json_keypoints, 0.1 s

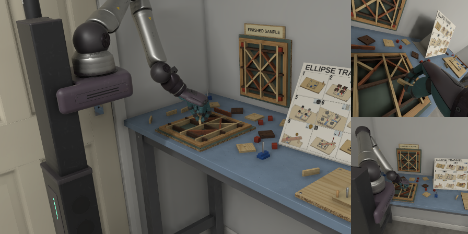R 419 -75 955, 15 6 -99, 72 -70 6, 3, tips 15 37 124, 24 55 126, 6 55 125, -10 43 56, -22 42 51. Base. Camera -475 -1225 1508, 53 78 -35, 81 -59 -8
{"arm": {"points": [401.5, -82.9, 1073.3, 411.1, -67.2, 954.1, 427.6, -83.2, 955.6], "thumb": [14.6, 36.7, 124.0], "index": [23.8, 54.6, 125.5], "middle": [5.6, 54.7, 125.2], "ring": [-9.9, 42.6, 55.8], "little": [-21.8, 41.9, 50.9]}, "base": [0.0, 0.0, 0.000]}

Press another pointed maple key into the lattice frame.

{"arm": {"points": [415.3, -73.7, 1056.5, 426.1, -59.1, 937.5, 440.2, -73.3, 938.7], "thumb": [16.9, 52.1, 118.2], "index": [22.0, 46.6, 122.3], "middle": [5.3, 47.5, 121.4], "ring": [-10.0, 42.4, 55.9], "little": [-21.3, 41.5, 51.2]}}
